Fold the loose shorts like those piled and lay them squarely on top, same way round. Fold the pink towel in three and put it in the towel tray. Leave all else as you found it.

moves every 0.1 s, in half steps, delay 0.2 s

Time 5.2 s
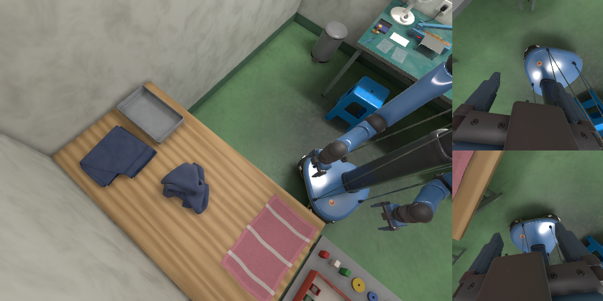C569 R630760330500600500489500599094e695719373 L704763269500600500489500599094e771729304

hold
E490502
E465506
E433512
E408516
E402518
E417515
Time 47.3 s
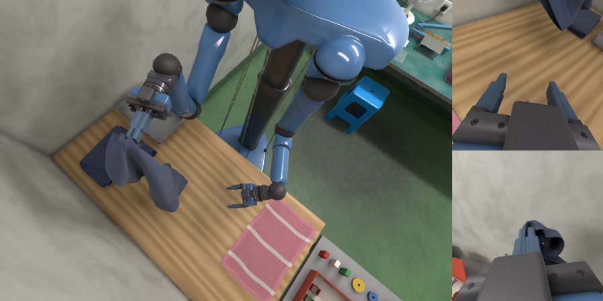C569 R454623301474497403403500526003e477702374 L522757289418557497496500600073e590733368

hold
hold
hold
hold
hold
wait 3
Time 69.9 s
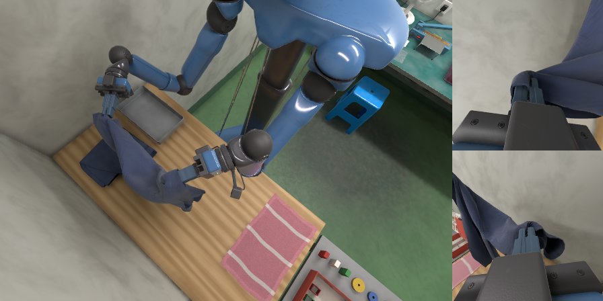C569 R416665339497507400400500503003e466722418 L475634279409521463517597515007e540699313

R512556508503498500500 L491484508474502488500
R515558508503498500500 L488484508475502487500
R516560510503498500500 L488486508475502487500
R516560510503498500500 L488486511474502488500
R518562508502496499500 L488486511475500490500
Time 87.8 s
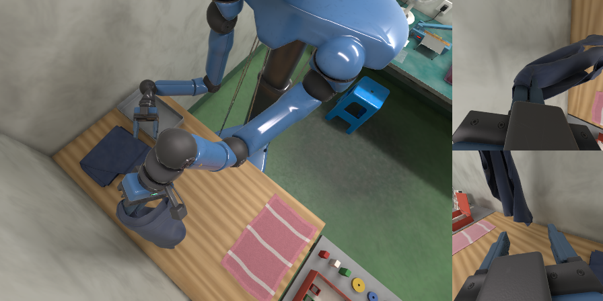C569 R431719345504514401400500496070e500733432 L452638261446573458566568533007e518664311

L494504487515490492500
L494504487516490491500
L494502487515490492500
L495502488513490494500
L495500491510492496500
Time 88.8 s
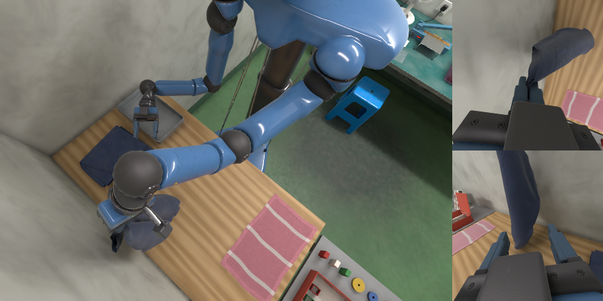C569 R431719345504514401400500496070e500733432 L449641254462587470566549558007e517645308

hold
hold
L500498503503500500500
hold
hold
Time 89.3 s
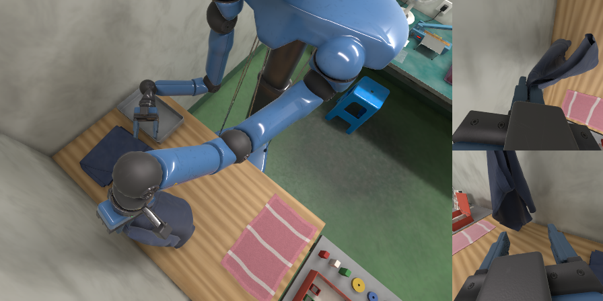C569 R431719345504514401400500496070e500733432 L449641254462587470566549558007e517644308

hold
hold
hold
hold
hold
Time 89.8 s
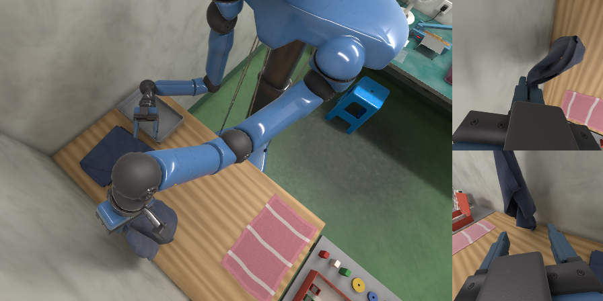C569 R431719345504514401400500496070e500733432 L448641254462588471566548558007e517644308

hold
hold
hold
hold
hold
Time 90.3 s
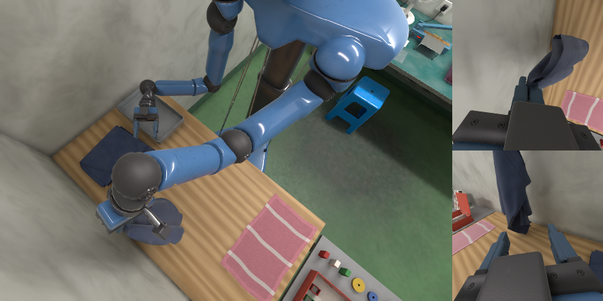C569 R431719345504514401400500496070e500733432 L448641254462588471566548558007e517644308

hold
hold
hold
hold
hold
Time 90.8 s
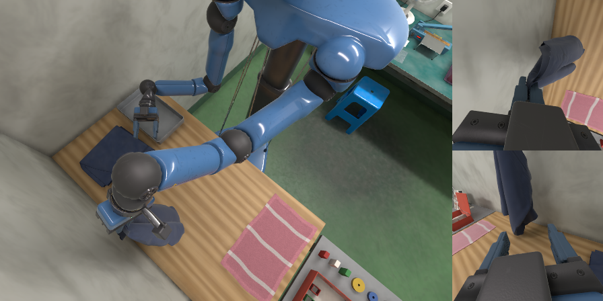C569 R431719345504514401400500496070e500733432 L448641254462588471566548558007e517644308

hold
hold
hold
hold
hold
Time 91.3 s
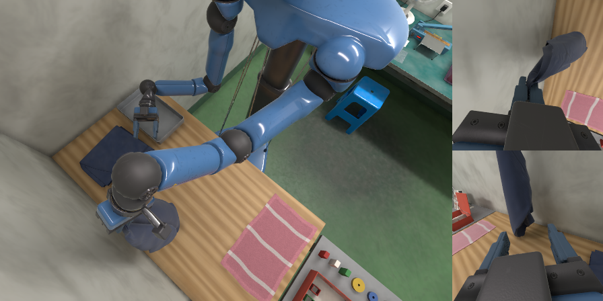C569 R431719345504514401400500496070e500733432 L448641254462588471566548558007e517644308

hold
hold
hold
hold
hold
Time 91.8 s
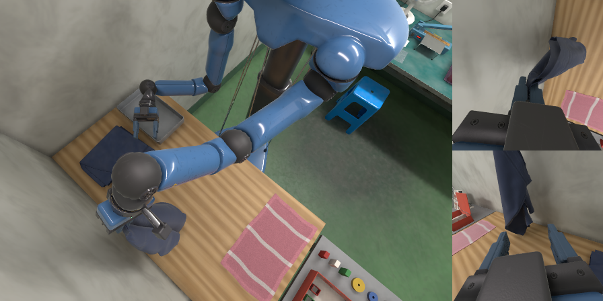C569 R431719345504514401400500496070e500733432 L448641254462588471566548558007e517644308

hold
hold
hold
hold
hold
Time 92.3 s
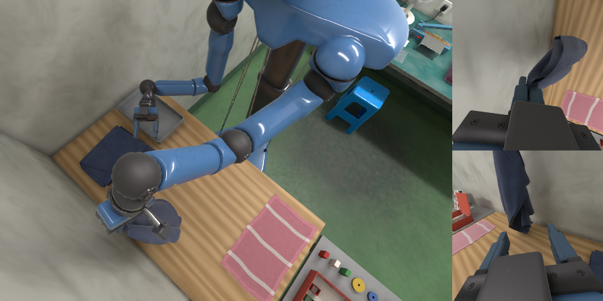C569 R431719345504514401400500496070e500733432 L448641254462588471566548558007e517644308

hold
hold
hold
hold
hold
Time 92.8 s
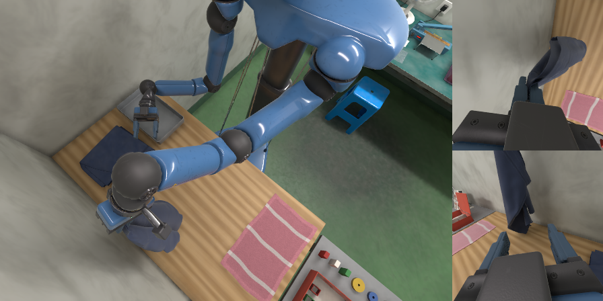C569 R431719345504514401400500496070e500733432 L448641254462588471566548558007e517644308

hold
hold
hold
hold
hold
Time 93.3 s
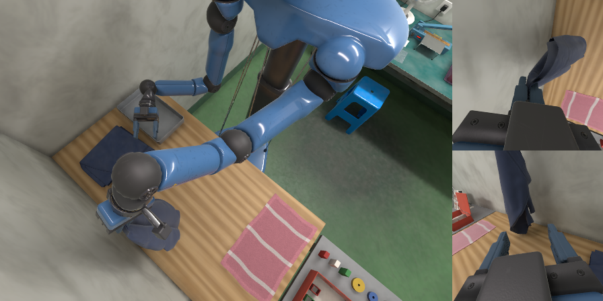C569 R431719345504514401400500496070e500733432 L448641254462588471566548558007e517644308

hold
hold
hold
hold
hold
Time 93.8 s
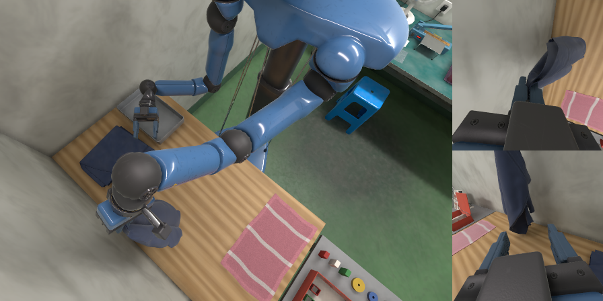C569 R431719345504514401400500496070e500733432 L448641254462588471566548558007e517644308

hold
hold
hold
hold
hold
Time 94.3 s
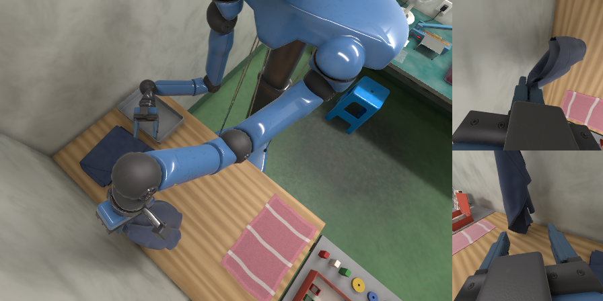C569 R431719345504514401400500496070e500733432 L448641254462588471566548558007e517644308

hold
hold
hold
hold
hold
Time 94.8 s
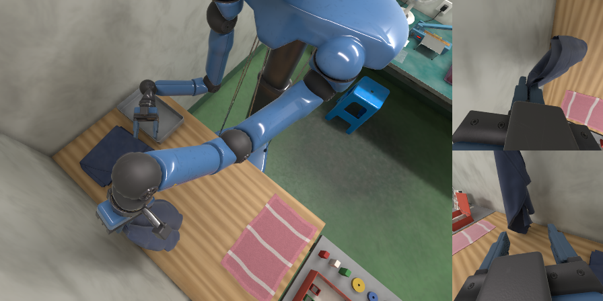C569 R431719345504514401400500496070e500733432 L448641254462588471566548558007e517644308

hold
hold
hold
hold
hold
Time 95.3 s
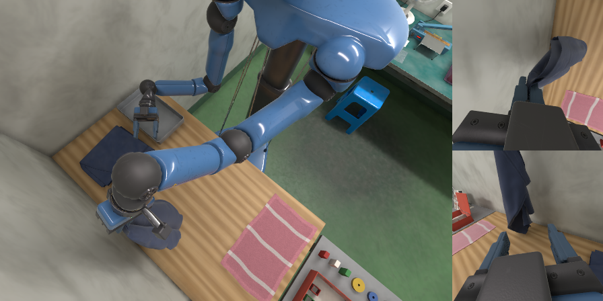C569 R431719345504514401400500496070e500733432 L448641254462588471566548558007e517644308

hold
hold
hold
hold
hold
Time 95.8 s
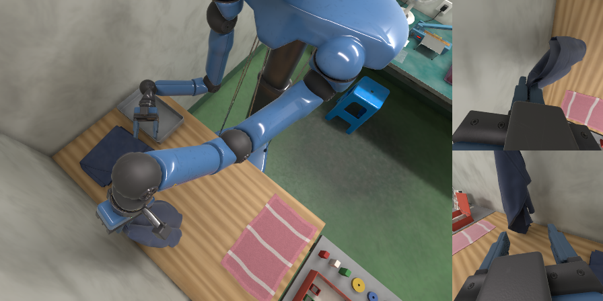C569 R431719345504514401400500496070e500733432 L448641254462588471566548558007e517644308

hold
hold
hold
hold
hold
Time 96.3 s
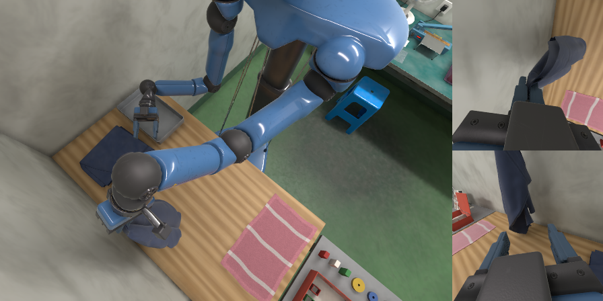C569 R431719345504514401400500496070e500733432 L448641254462588471566548558007e517644308

hold
hold
hold
hold
hold
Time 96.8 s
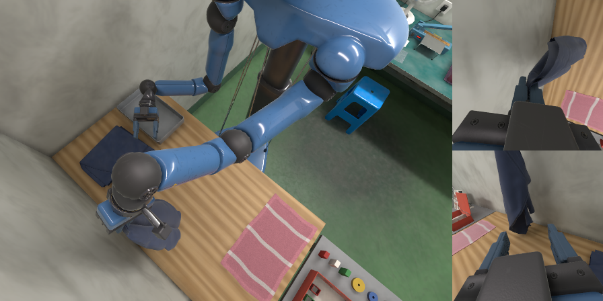C569 R431719345504514401400500496070e500733432 L448641254462588471566548558007e517644308

hold
hold
hold
hold
hold
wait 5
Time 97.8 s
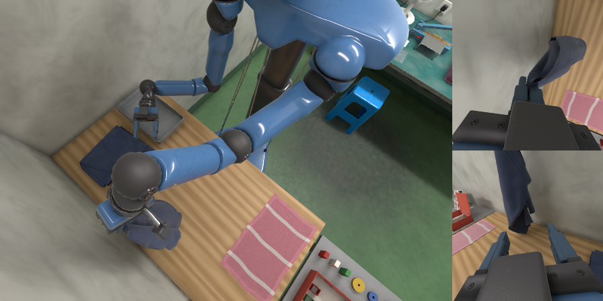C569 R431719345504514401400500496070e500733432 L448641254462588471566548558007e517644308

hold
hold
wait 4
R500498500
R500498497501498502500 L501498502497502500500
R500496494501496502500 L500498503496506498500
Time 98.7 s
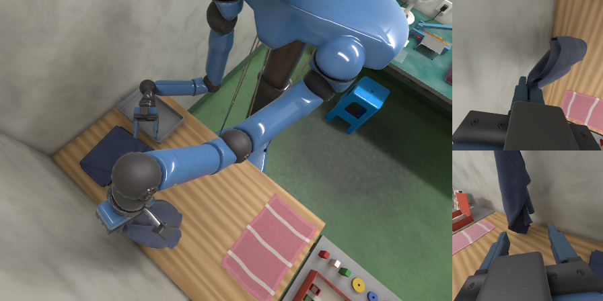C569 R431719345504514401400500496070e500733432 L448641254462588471566548558007e517644308

R501494492501494502500 L498498504496510498500
R499492490503494500500 L500496506496512498500
R499492487503492500500 L500496506493514498500
R500490484504490502500 L498498504492518497500
R501488483504490502500 L497498505492520497500
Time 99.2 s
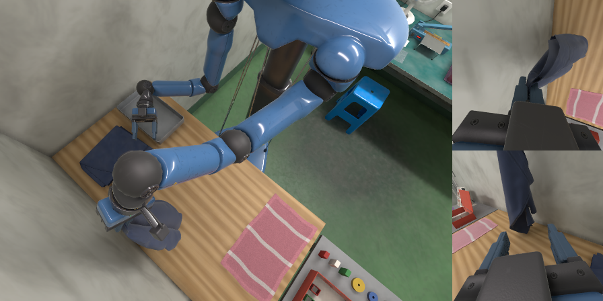C569 R431718342508516402400500492070e497732430 L448641255461587470571549551007e517645308

R501488483504490502500 L498496507492520497500
R498490483504488502500 L498496507490518495500
R498490483504488502500 L498496507490518495500
R498488483504490502503 L497498505492520497500
R501488483503490503500 L497498505492520497500
